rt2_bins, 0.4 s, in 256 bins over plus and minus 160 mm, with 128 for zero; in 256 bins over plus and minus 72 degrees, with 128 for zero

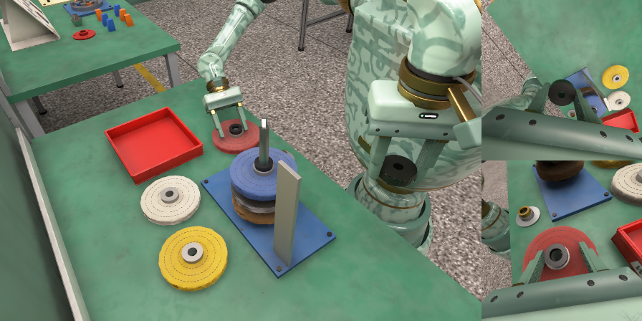R 385 -296 35, -2 74 -68, 100 3 0, 66. L 342 235 346, -1 0 -100, 85 -52 -1, 45. Base. Camera 642 450 675, -25 -67 -70, -92 38 -4

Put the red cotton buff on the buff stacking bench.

0 129 123 155 128 128 128 102 128 128 128 128 128 128 174 128 128 128
